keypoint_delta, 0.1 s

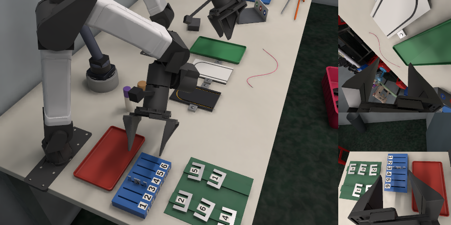R -53 536 430, -14 71 -68, -98 -2 19, 68. L 187 543 928, 51 81 -27, -18 41 89, 75. Camera 639, 0 70 71, 100 0 0

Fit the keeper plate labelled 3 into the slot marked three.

R500498501501500501501499499 L500500500
